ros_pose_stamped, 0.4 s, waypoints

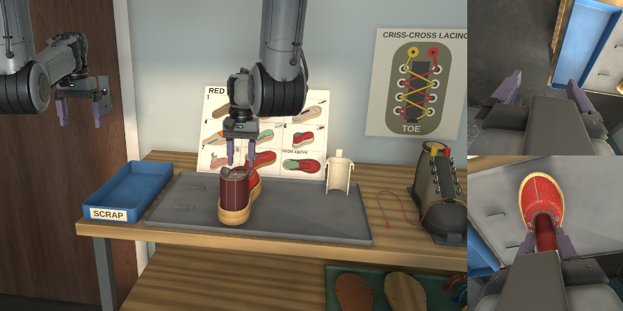R 412 -116 120, 0 0 -100, 0 -100 0, 48. L 366 328 225, 0 0 -100, 0 -100 0, 94. Base. Camera -682 -280 548, 92 16 -35, 17 -99 0
right_pose: {position: {x: 0.4118, y: -0.1159, z: 0.1196}, orientation: {x: 1.000, y: -0.001, z: -0.001, w: 0.001}}
right_gripper: {position: 0.0475}
left_pose: {position: {x: 0.3657, y: 0.3281, z: 0.2255}, orientation: {x: -1.000, y: 0.000, z: 0.000, w: 0.000}}
left_gripper: {position: 0.0940}
base: {forward: 0.0000, left: 0.0000, turn_left: 0.000}

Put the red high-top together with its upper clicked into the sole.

right_pose: {position: {x: 0.4235, y: -0.1160, z: 0.0997}, orientation: {x: 1.000, y: -0.001, z: -0.001, w: -0.001}}
right_gripper: {position: 0.0301}
left_pose: {position: {x: 0.3657, y: 0.3282, z: 0.2255}, orientation: {x: -1.000, y: 0.000, z: 0.000, w: 0.000}}
